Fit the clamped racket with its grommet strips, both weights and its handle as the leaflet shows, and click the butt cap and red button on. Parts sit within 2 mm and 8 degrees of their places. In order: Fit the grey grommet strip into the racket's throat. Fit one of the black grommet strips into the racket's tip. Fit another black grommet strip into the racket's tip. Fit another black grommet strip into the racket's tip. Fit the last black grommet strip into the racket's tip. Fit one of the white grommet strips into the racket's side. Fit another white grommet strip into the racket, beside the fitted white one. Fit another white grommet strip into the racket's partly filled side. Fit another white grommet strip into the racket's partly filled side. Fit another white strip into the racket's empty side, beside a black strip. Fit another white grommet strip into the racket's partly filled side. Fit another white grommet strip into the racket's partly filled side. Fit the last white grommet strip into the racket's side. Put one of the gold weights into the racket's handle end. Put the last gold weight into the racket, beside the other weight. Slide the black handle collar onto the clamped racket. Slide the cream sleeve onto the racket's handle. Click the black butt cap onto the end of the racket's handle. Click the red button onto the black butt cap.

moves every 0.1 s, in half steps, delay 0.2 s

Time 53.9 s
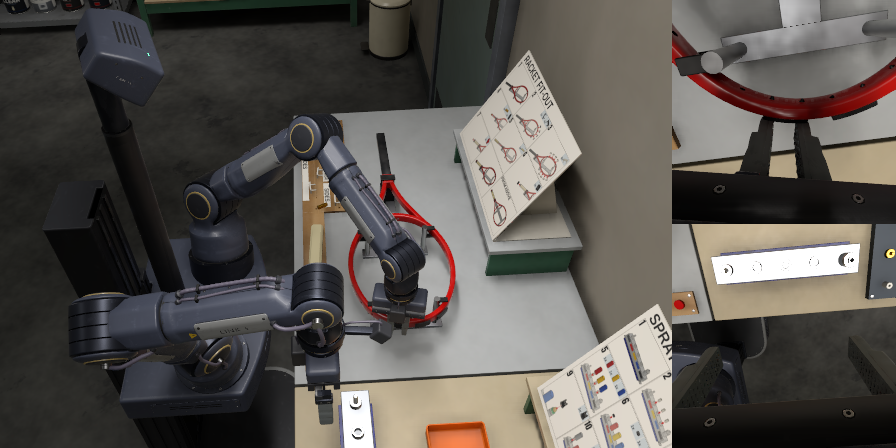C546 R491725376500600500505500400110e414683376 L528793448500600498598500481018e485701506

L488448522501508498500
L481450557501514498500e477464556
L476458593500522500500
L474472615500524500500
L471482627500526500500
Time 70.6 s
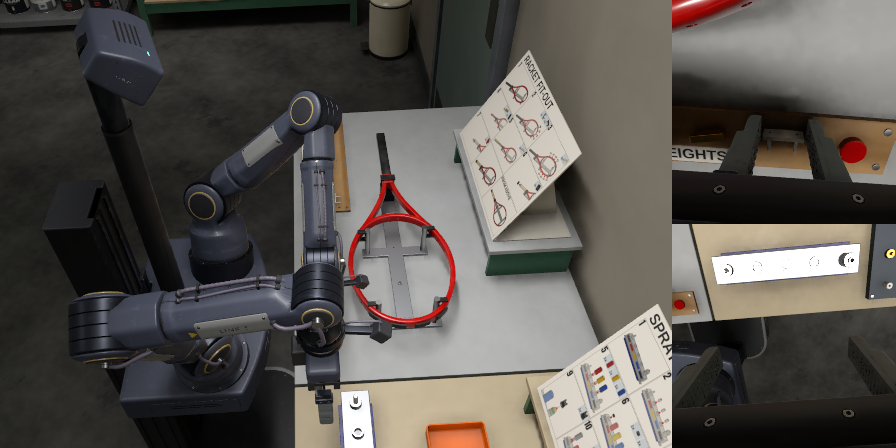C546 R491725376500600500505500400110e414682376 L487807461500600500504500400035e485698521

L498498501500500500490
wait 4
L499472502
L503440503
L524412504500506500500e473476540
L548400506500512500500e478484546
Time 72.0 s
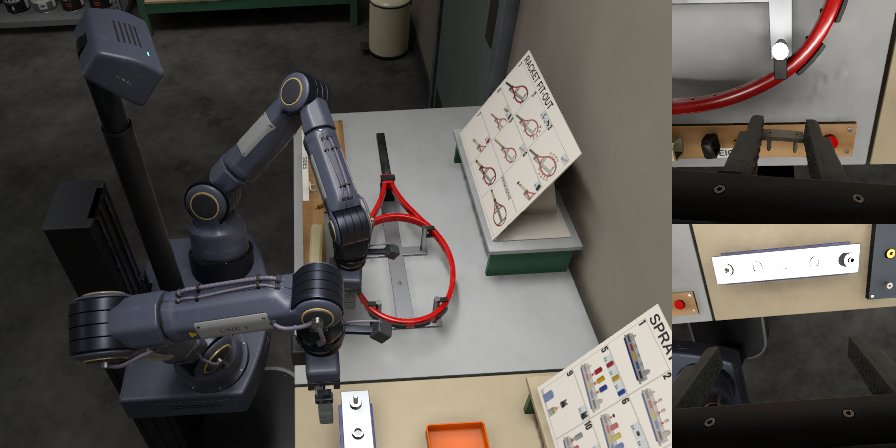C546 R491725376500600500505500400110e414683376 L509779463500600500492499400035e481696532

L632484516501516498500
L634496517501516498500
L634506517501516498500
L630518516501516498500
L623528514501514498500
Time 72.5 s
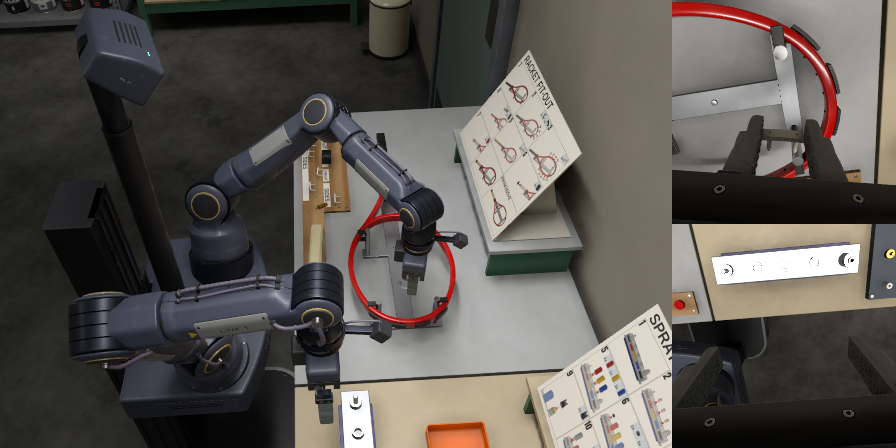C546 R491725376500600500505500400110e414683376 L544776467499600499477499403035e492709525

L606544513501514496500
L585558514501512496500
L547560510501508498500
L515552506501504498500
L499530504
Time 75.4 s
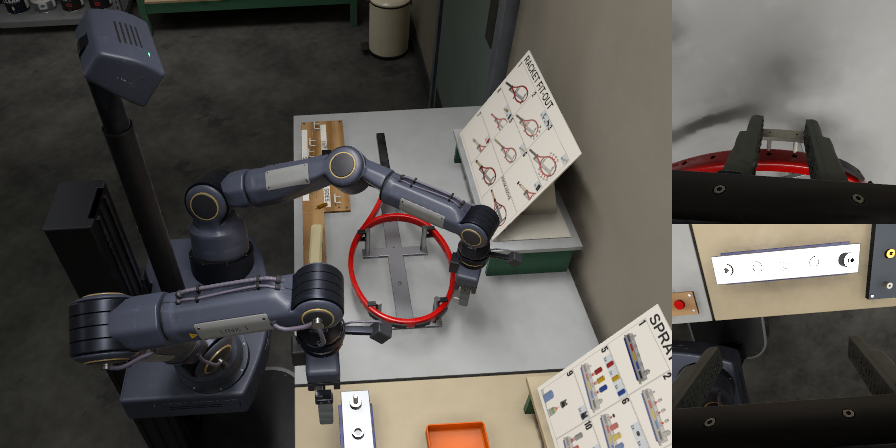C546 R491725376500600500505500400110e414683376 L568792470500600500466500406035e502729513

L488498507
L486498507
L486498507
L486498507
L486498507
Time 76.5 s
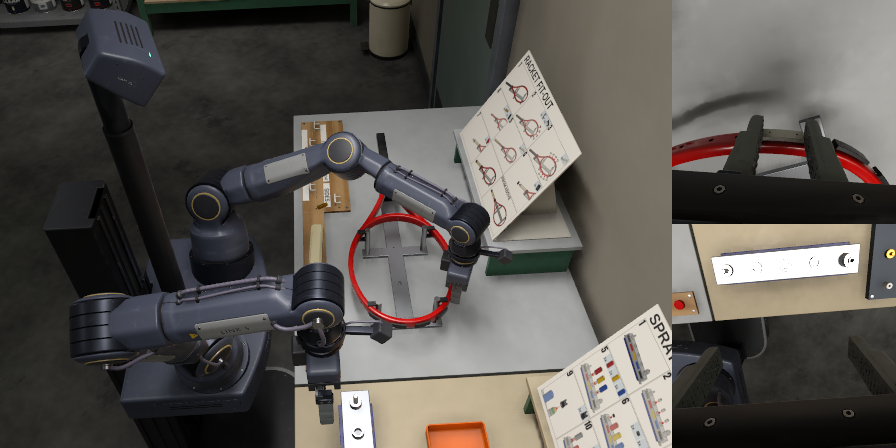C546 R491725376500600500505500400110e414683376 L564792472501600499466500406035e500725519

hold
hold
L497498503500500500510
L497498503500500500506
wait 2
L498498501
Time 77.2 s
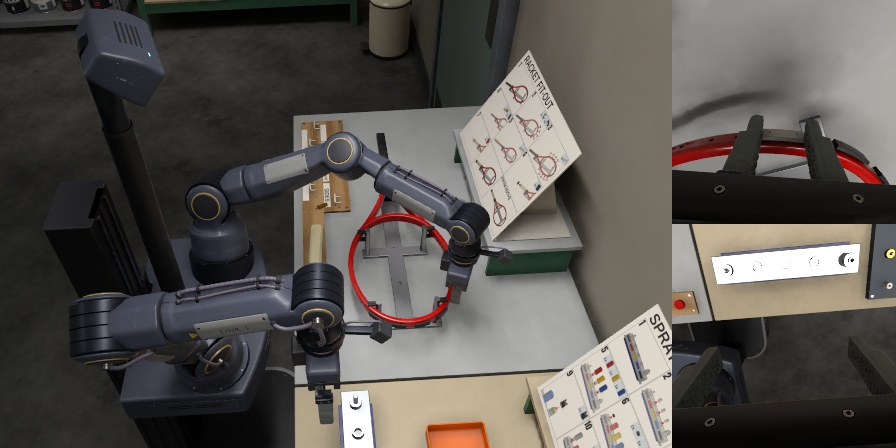C546 R491725376500600500505500400110e414683376 L564792472501600500466500406045e500725519

hold
L498490501
L498470499
L496450509
L485448535500498500500
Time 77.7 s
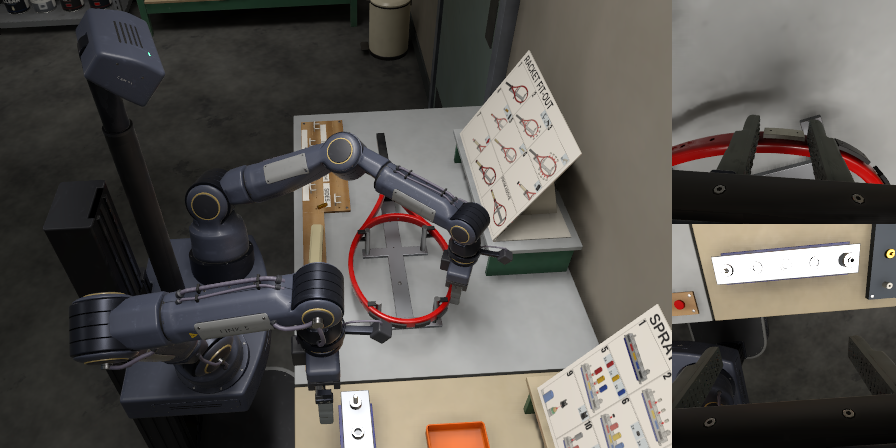C546 R491725376500600500505500400110e414683376 L564791472500600500466500406041e500724518

L472456567499496502503
L456466598499494502500
L444476618500492500500e454448612
L441484623500492500500e444454611
L440490625500492500500e436456601
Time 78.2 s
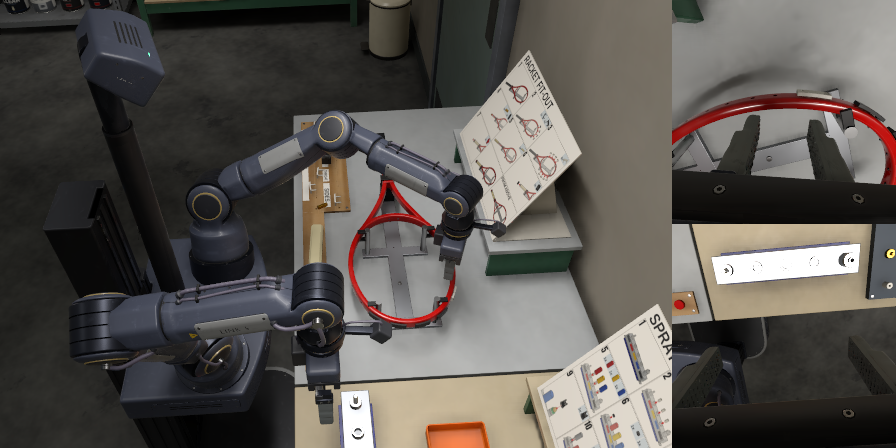C546 R491725376500600500506500400110e414683376 L557780487500600500469500405044e492712537

L440494625499492502500e431460591
L441498623499492502500e427466580
L441500623502494501500e425470571
L439502623502494501500
L438504624499492502500
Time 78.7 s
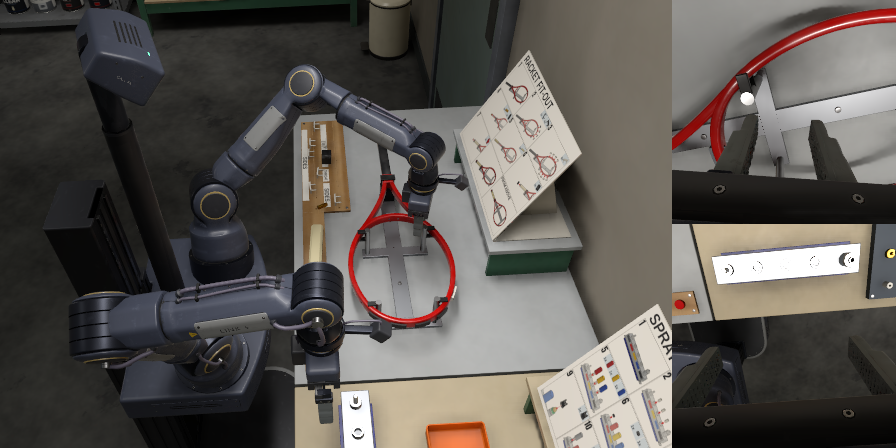C546 R491725376500600500505500400110e414683376 L542778519501600499476500403044e473702560

L439506623499492502500
L441506623500492500500
L441508623500492500500e425484532
L441510623500492500500e433490528
L439512623502492501500e439492521
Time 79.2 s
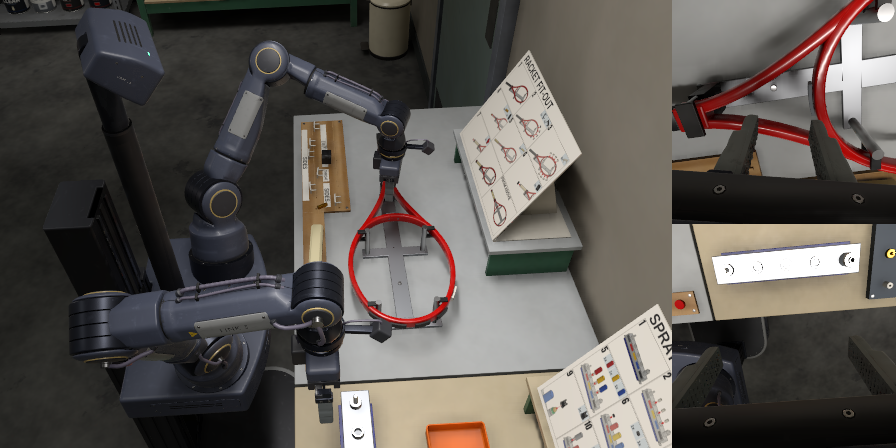C546 R491725376500600500505500400110e414683376 L526780552501600500482500402044e452695571

L440512619502492501500
L439516621499492502500
L440518625500492500500
L442518619500494500500
L439520621502492501500
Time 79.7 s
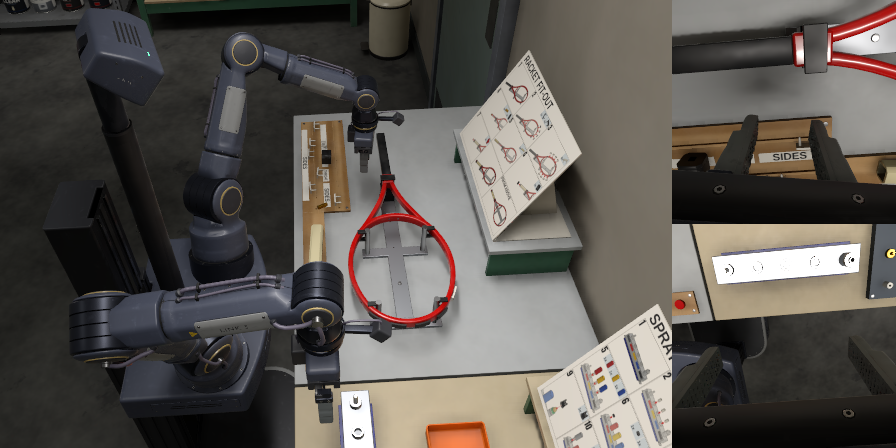C546 R491725376500600500505500400110e415683377 L511784584500600499490499401044e438694576

L442524619502492501500e474522528
L442528617500492500500e478532536
L443534615500492500500e482536537
L448538602502494501500e489540534
L454542587502494501500
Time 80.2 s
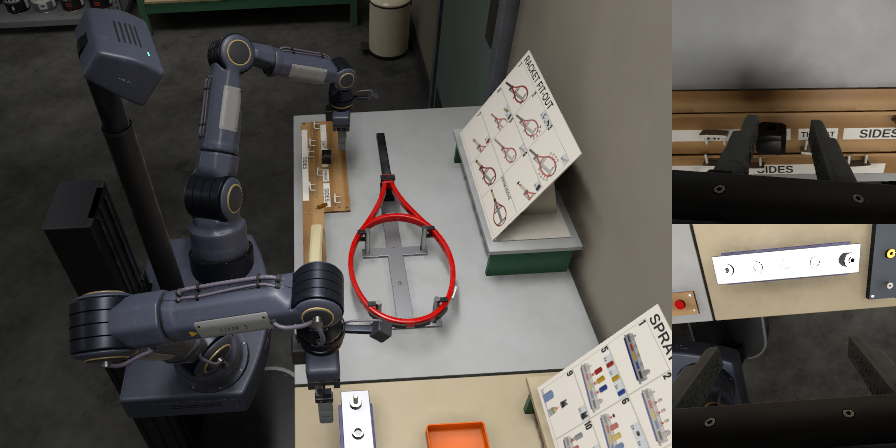C546 R491725377500600500505500400110e415683377 L495790616500600499496499400044e432700584

L471540556
L484532531
L493518513502498499500
hold
hold
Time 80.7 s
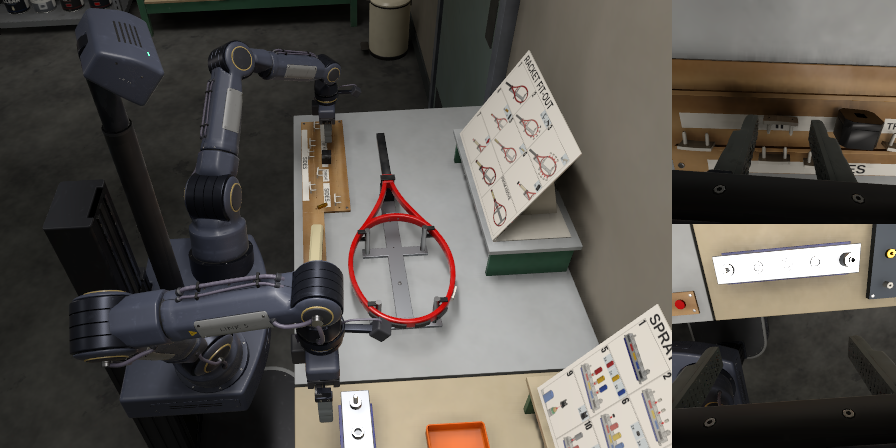C546 R491725377500600500505500400110e415683377 L487800633500600500500500400044e431708590

L501498498500500500500
L501498498
L499504498
L499518498
L501528498
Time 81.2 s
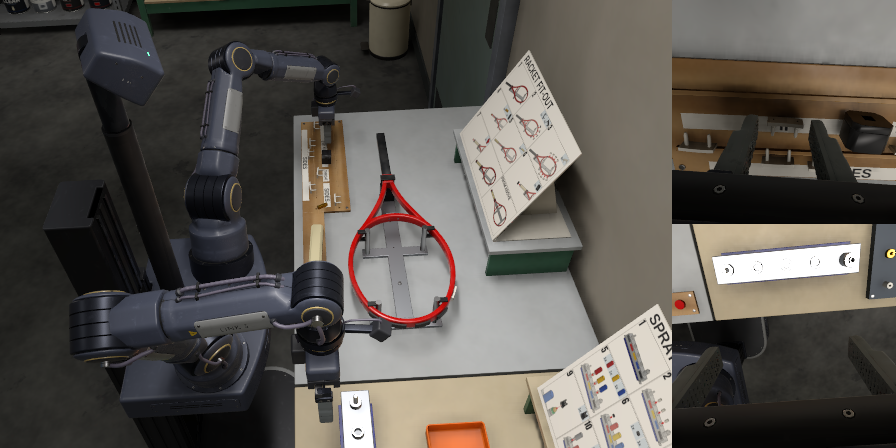C546 R491725377500600500506500400110e415683377 L487801633500600500501500400044e431708590

L501526498
L498518499
L498508499
L498502499
hold
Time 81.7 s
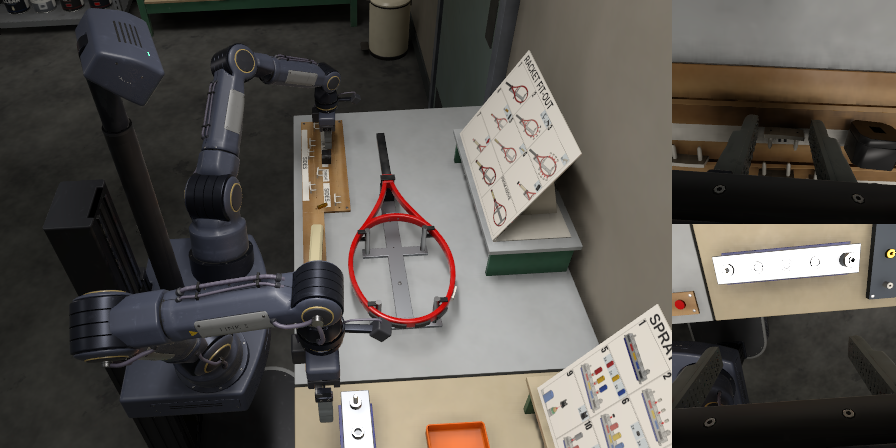C546 R491725377500600500505500400110e415683377 L487807633500600500501500400044e432711591

L499498498500500500460
L499498498500500500460
L498498499500500500460
L498498499
L498498499500500500490
L499498498500500500490
L498498499500500500490
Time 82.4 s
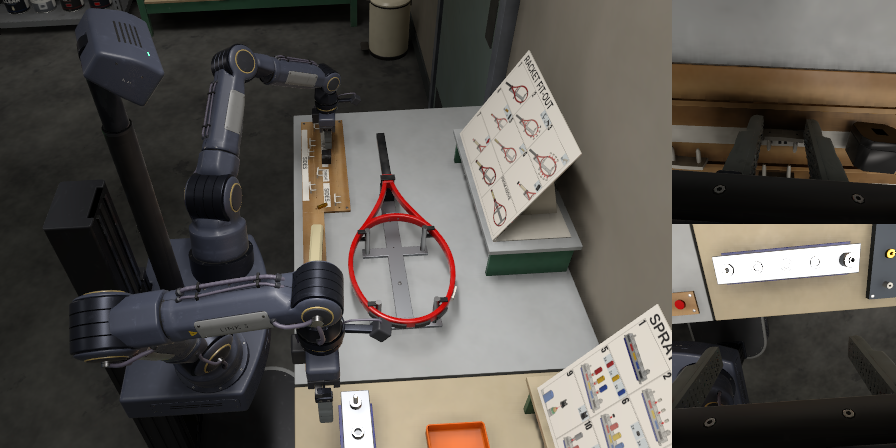C546 R491725377500600500505500400110e415683377 L487807632500600500501500400035e432711591

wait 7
L501498496
hold
hold
hold
L499474498
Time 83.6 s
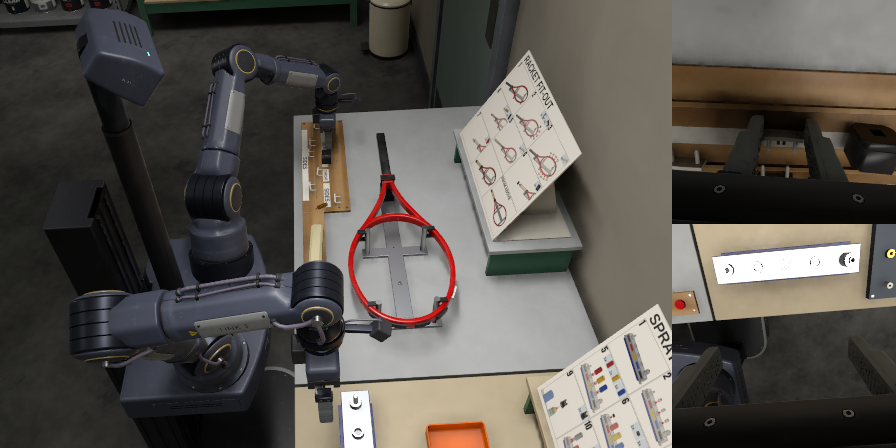C546 R491725377500600500505500400110e415683377 L488807632500600500500500400035e432711591

L503450490
L517438465
L533440438500502500500
L549444414500504500500e508460469
L558452395
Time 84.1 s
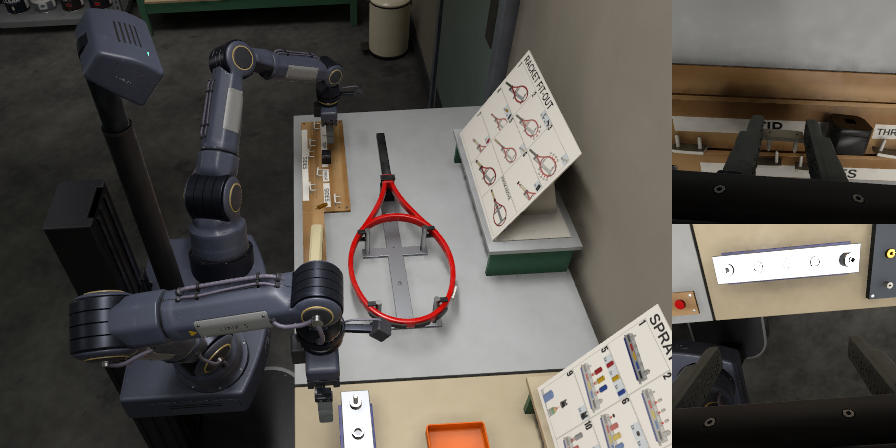C546 R491725377500600500505500400110e415683377 L491796626500600500500500400035e433704586

L562460388500502500500
L563464386500504500500
L563470386
L565472387498502499500
L565474385498502499500e539500485
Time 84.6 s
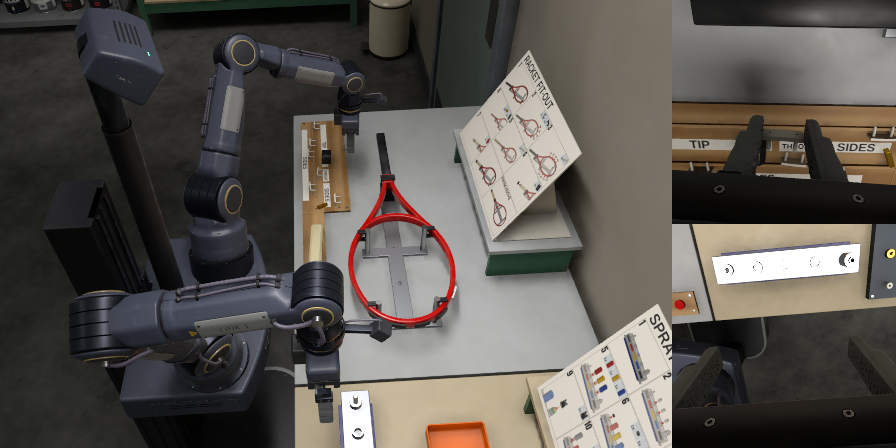C546 R491725377500600500505500400110e415683377 L508786598500600501497501400035e439696578

L563478386498504499500
L563482386500504500500
L565480385
L563482384500502500500
L563484386498504499500e566520476
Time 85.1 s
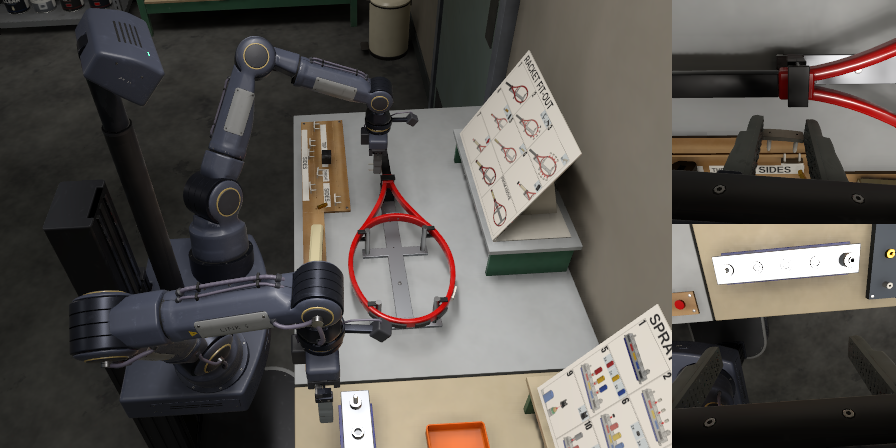C546 R491725377500600500505500400110e415683377 L526780567500600500495500400035e452696573

L563488386e572524471
L565490387e576526462
L565492385501502498500e579526450
L565494385501504498500e579530442
L563496384501504498500e577532433
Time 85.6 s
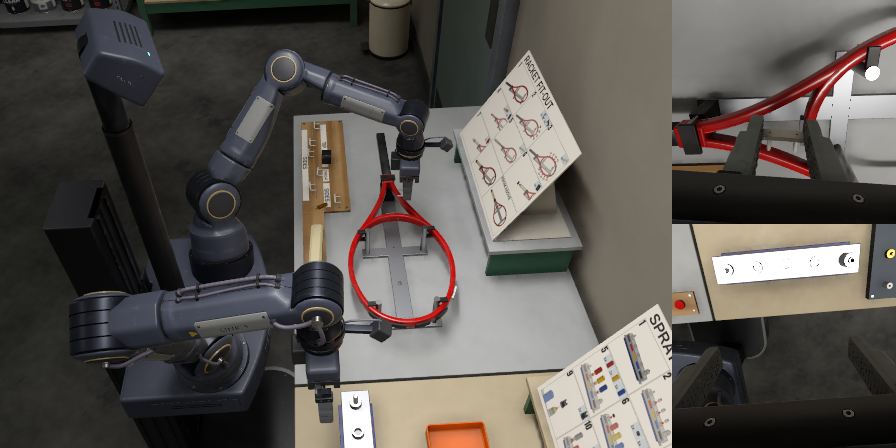C546 R491725376500600500505500400110e414683376 L543777537499600500493500400035e471702564

L563498384e576536423
L563502384498504499500e575542412
L563508384e571550403
L563516386501502498500e563556394
L559524392501502498500e555564386
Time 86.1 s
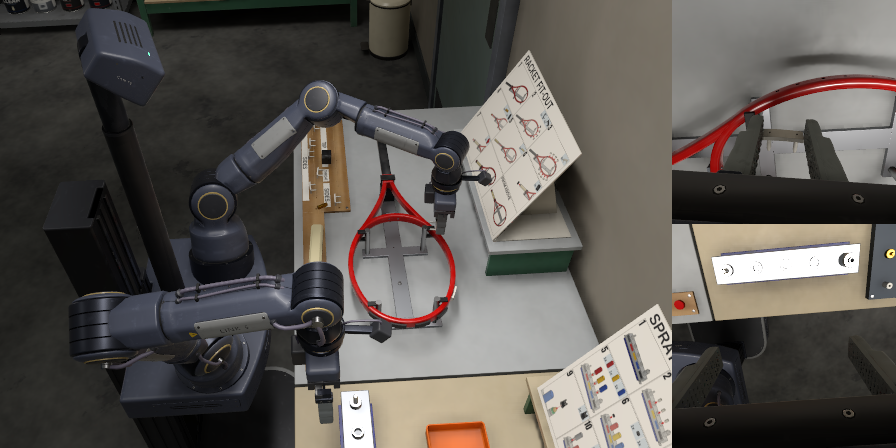C546 R491725376500600500505500400110e414683376 L561778506499600500489499401035e491713542

L550538405501504498500
L535548429
L517550459
L503546488
L496528501
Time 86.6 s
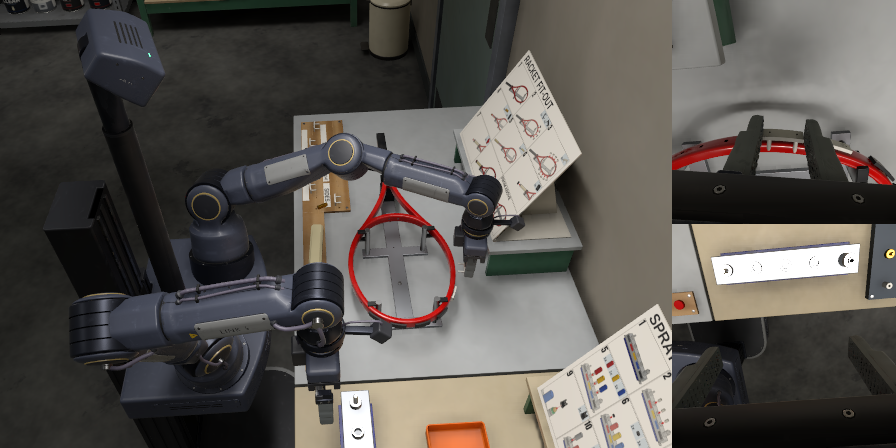C546 R491725376500600500505500400110e414683376 L572788484499600500488500401035e501728518

hold
hold
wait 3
L499498504
L498498506
L497500505
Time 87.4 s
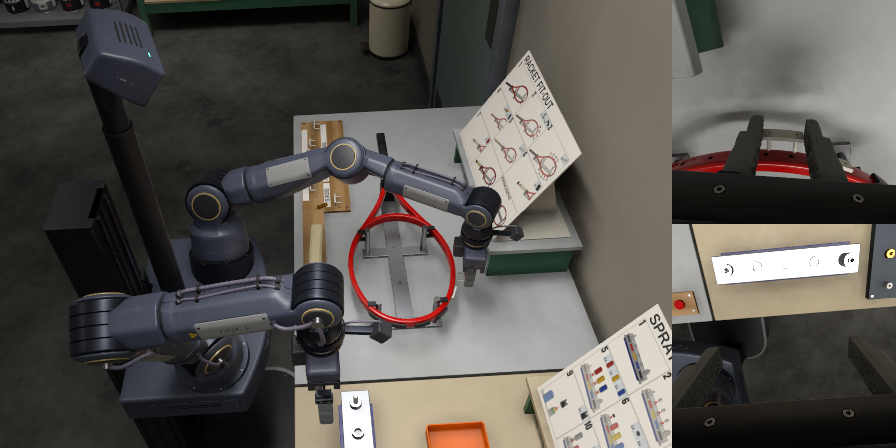C546 R491725376500600500505500400110e414683376 L572792484500600500488500401035e502729519

hold
hold
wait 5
L496498501
L493498502
L491498504
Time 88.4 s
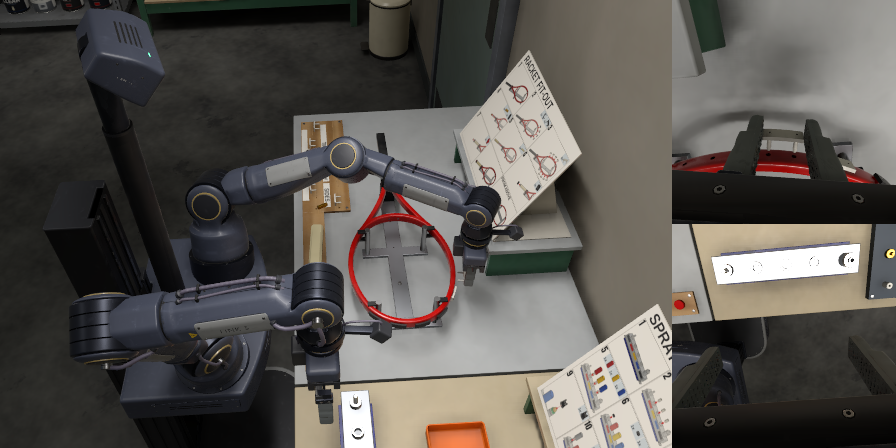C546 R491725376500600500505500400110e414683376 L572792484500600500488500401035e502728520

L486498505
L485498502
L485498502
L487498503
L486498505
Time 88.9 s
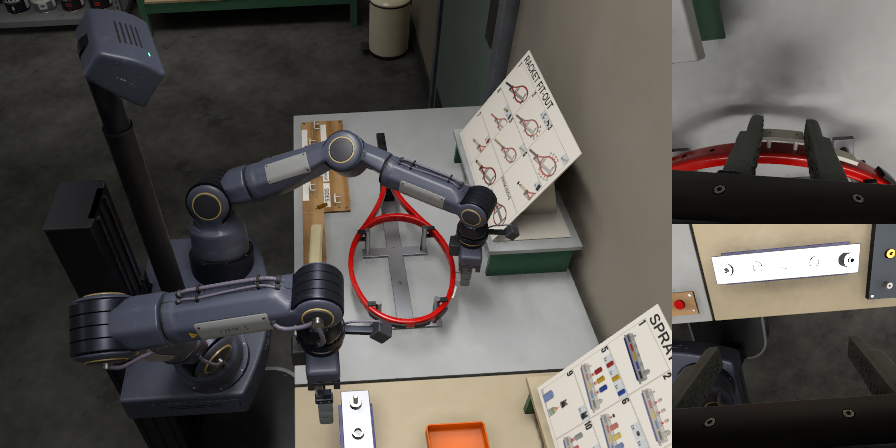C546 R491725376500600500505500400110e414683376 L569792485500600500488500401035e501726523

L484498504
L487498503
hold
hold
hold
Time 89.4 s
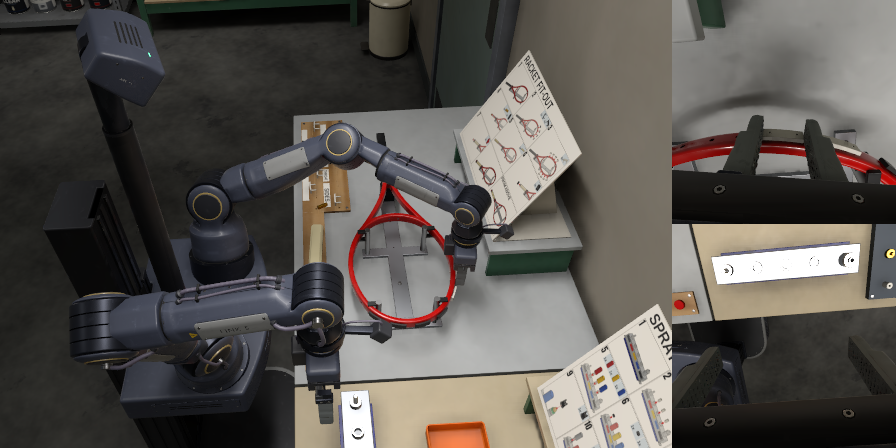C546 R491725376500600500505500400110e414683376 L567792485501600500488500401035e500723526

L498498501500500500500
hold
hold
hold
L498498501500500500510
L498498501500500500506
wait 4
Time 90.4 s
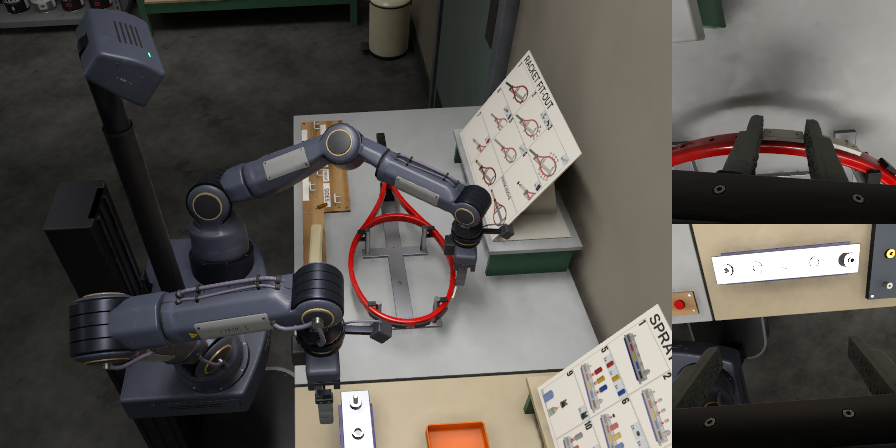C546 R491725376500600500505500400110e414683376 L567792485500600500488500401041e500724525

L498492501
L499472502
L497456510499496502500
L485456535499484502500
L468466568500468500503
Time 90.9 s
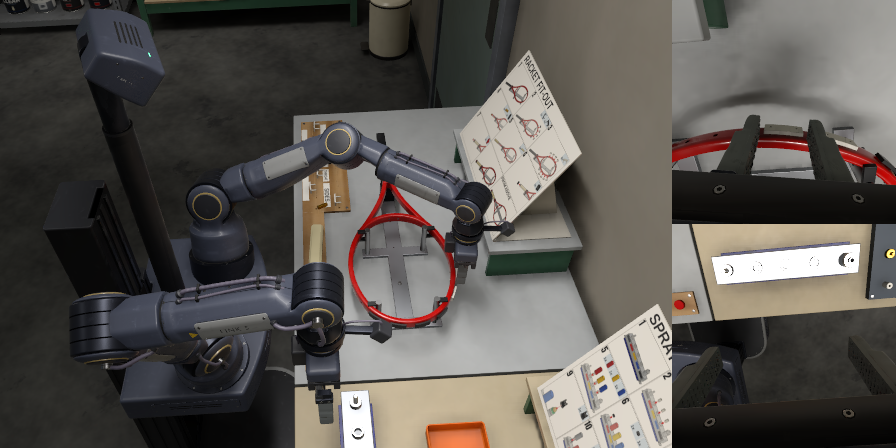C546 R491725376500600500505500400110e414683376 L567787486500600500489500401041e499722525

L449476598500452500500
L437482616500440500500
L433488621500436500500e434444594
L434492619500436500500e430452585
L434496617499436502500
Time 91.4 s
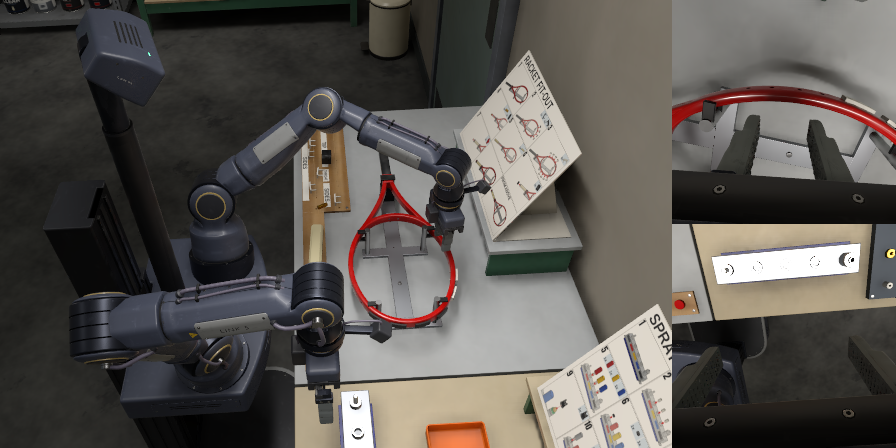C546 R491725376500600500505500400110e414683376 L554781510500600500533500405044e486707546

L433498621499436502500
L433498623500436500500
L433500621500434500500
L434500617499436502500
L431502620499434502500e430476529
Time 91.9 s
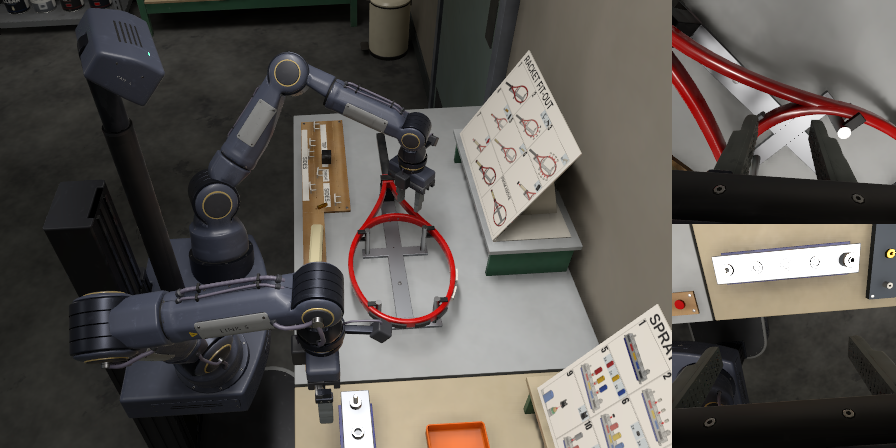C546 R491725376500600500505500400110e414683376 L537781541501600500579499439044e466695561

L433504621500436500500e436480524
L431506622500436500500e441482520
L435504615500438500500e451486512
L434506617502436501500e458490512
L434508619502434501500
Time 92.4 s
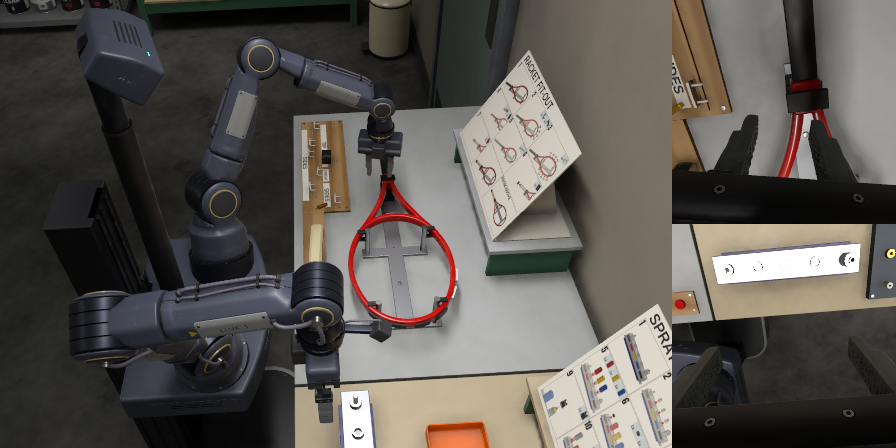C546 R491725377500600500505500400110e414683376 L520782573500600499600500494044e449690566

L433508621500436500500
L432510619500436500500
L432512619500436500500
L432514619500436500500
L434516619500436500500
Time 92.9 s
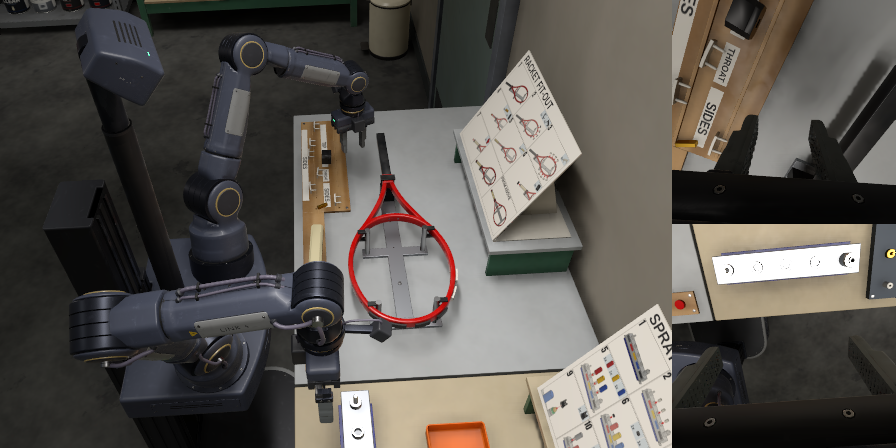C546 R491725377500600500505500400110e415683377 L503785604500600500586500551044e442690570

L435516615502436501500e495530536
L435520615502436501500
L435524615500436500500
L438528612500438500500
L440534604502440501500
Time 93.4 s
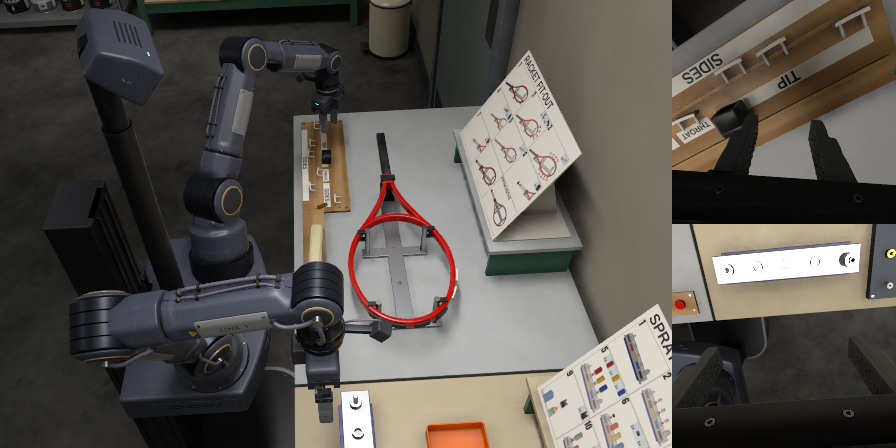C546 R491725377500600500505500400110e415683377 L486790635500600499543501590044e442699580

L448538588502448501500
L466536557502462501500
L479532532502474501500
L493516511
L498504501
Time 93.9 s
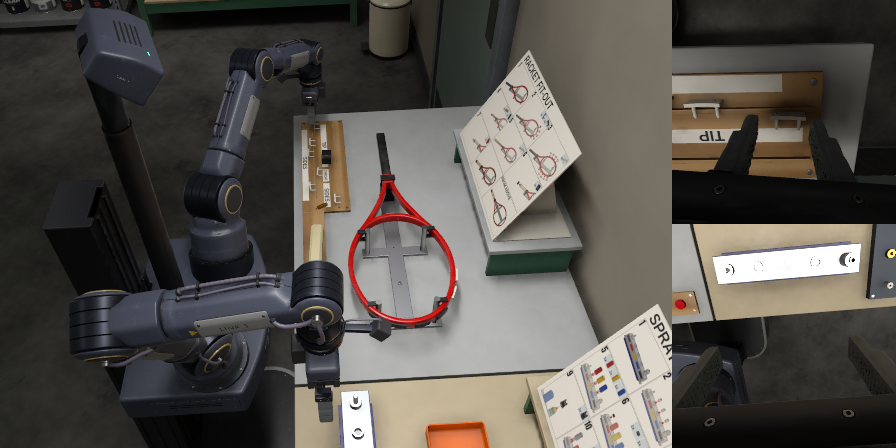C546 R491725377500600500505500400110e415683377 L474800655500600499502501600044e443712589

hold
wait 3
L499496496
hold
hold
L499498498
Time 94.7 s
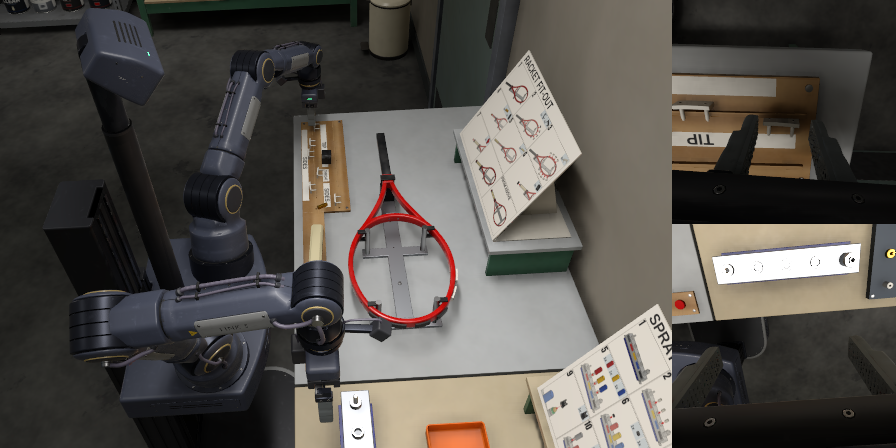C546 R491725377500600500505500400110e415683377 L474800655500600500501500600044e443712589

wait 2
L499508498
L497524497500498500500
L497532497
L498526499
L498514499
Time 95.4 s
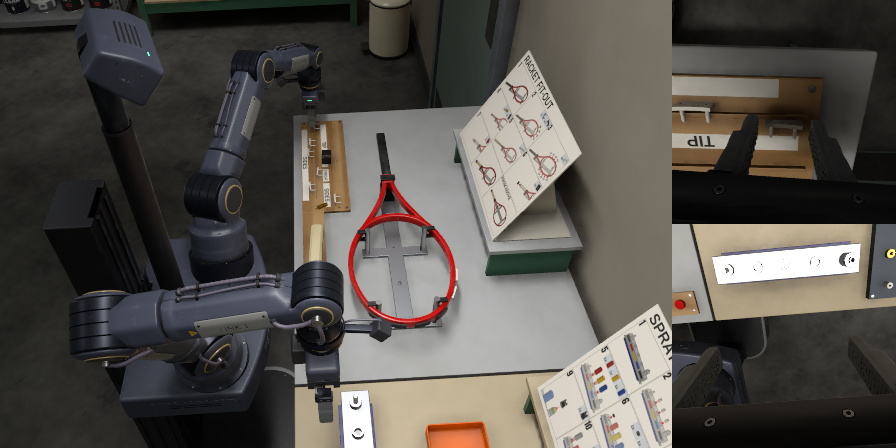C546 R491725377500600500505500400110e415683377 L474804655500600500500500600044e444714590

hold
hold
L499498498501500498460
L499498498501500498460
L498498499500500500460
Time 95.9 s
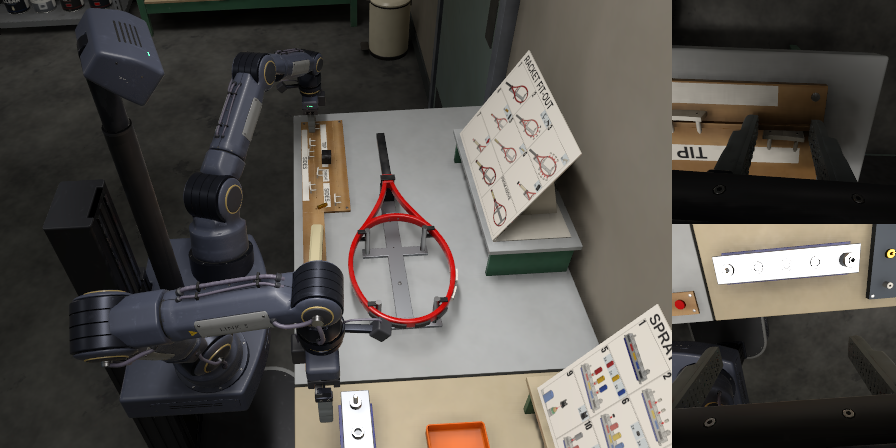C546 R491725377500600500505500400110e415683377 L474807655500600500500500600044e444714591

hold
hold
L499498498500500500464
hold
hold
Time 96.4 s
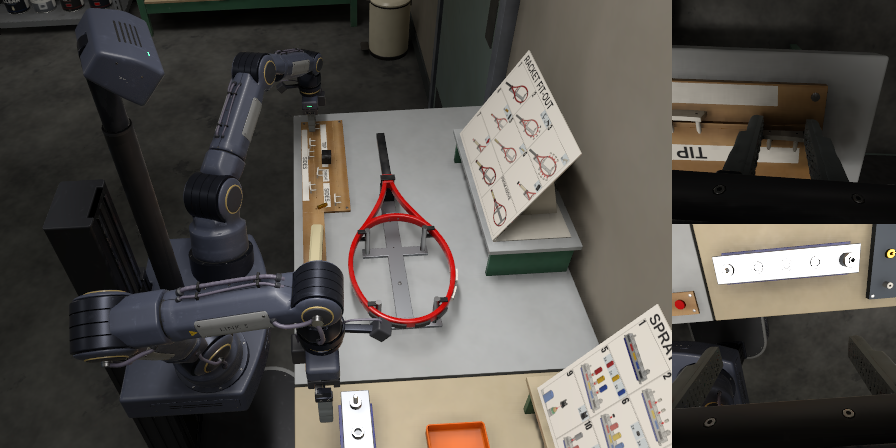C546 R491725377500600500505500400110e415683377 L474807655500600500500500600035e444715591

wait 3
L499476498
L504454491500502500500
L519446468500518500500
L537452439500534500500e492450469
L554456413500548500500
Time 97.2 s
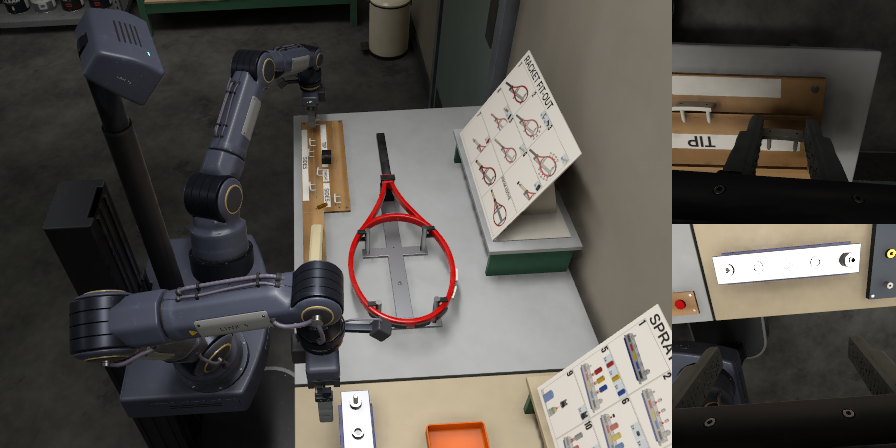C546 R491725377500600500505500400110e415683377 L476800652500600500505500600035e444710588

L562460398500558500500
L568464390500562500500
L568468390498560499500
L569472388498562499500
L569474388498562499500
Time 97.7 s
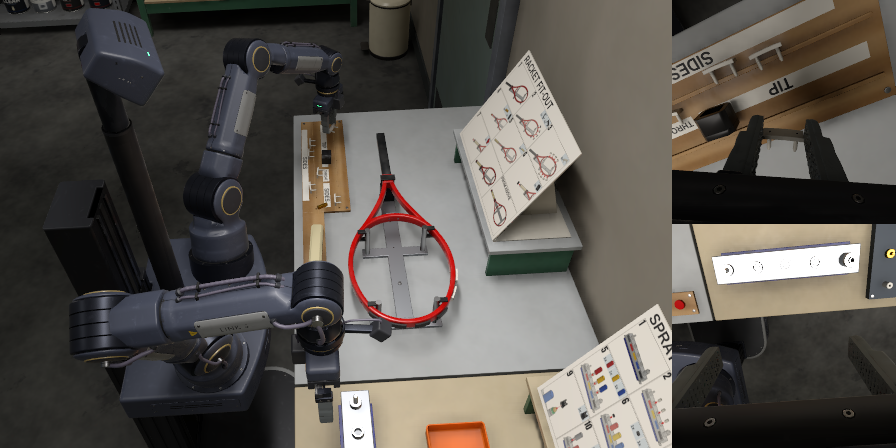C546 R491725377500600500505500400110e415683377 L492790627500600501553500585035e443696577

L568476390500560500500
L569476388500562500500
L569478388500562500500e517494484
L568480392498560499500e521500489
L568482390498560499500e530504489
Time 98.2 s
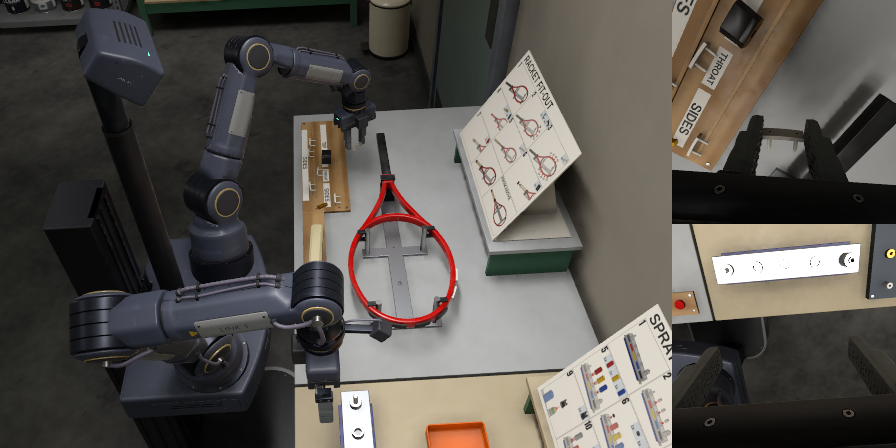C546 R491725376500600500505500400110e415683377 L511784597500600501590500543035e446691569

L568482390500560500500
L568484390500560500500
L569484386500562500500
L566488389498560499500
L569488388498562499500
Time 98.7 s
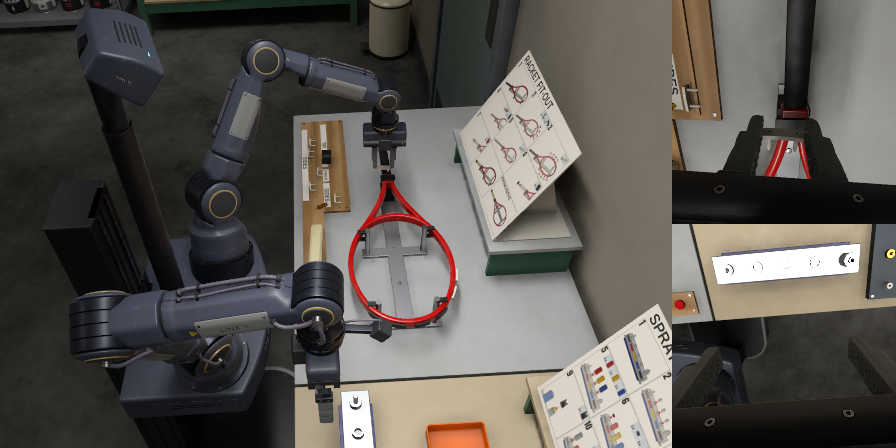C546 R491725376500600500505500400110e415683376 L530780568500600500599500489035e457693565

L568490390500560500500e566532476
L568492390501560498500e570536471
L568496390501560498500e572538461
L569498388500560500500
L566502389500560500500
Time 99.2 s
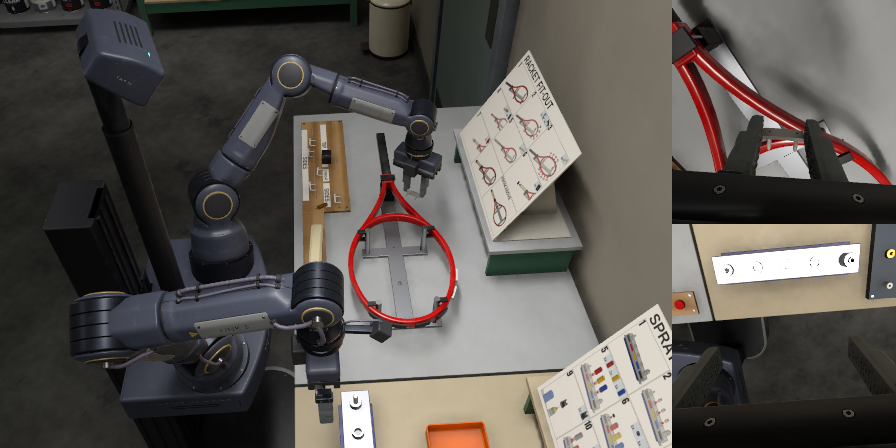C546 R491725376500600500505500400110e414683376 L549778539500600500578500437035e475701557

L566506389499560498500
L567512387499560498500
L563520394501558498500
L553532408501554498500
L539544430501546498500
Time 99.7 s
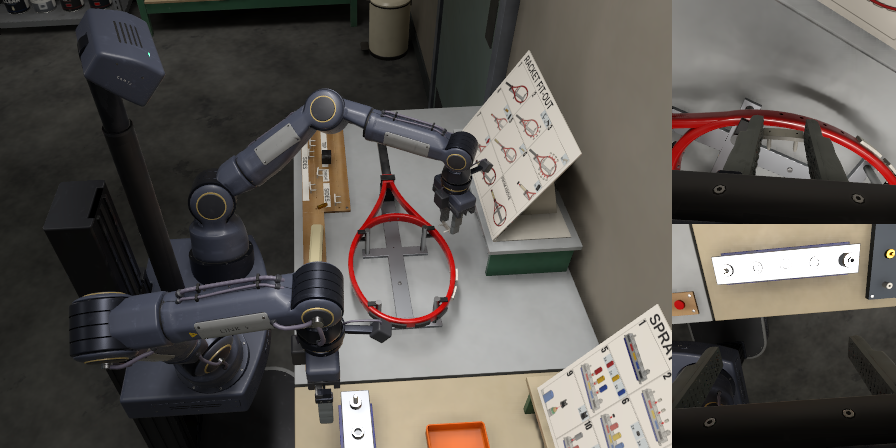C546 R491725376500600500505500400110e414683376 L567781509500600500533500406035e494715538

L519548459500528500500
L502544486500512500500
L496524499499504498500
hold
hold
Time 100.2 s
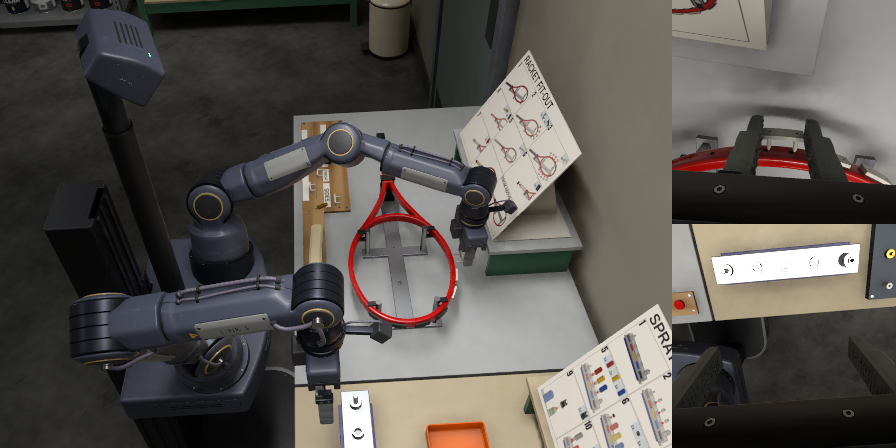C546 R491725376500600500505500400110e414683376 L572792499500600500510500400035e500724529

L498500501
hold
hold
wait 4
L497498505
hold
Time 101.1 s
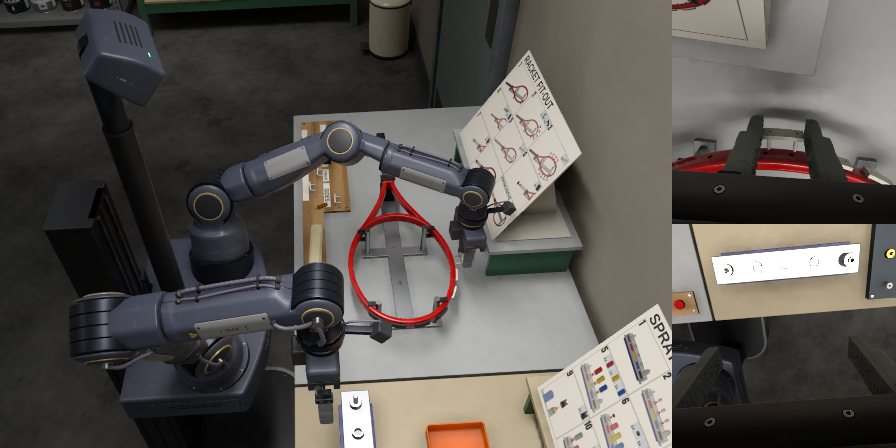C546 R491725376500600500505500400110e414683376 L572792499500600500510500400035e500724529

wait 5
L498500501
hold
L495500503
L491500502
L487498501e497496512
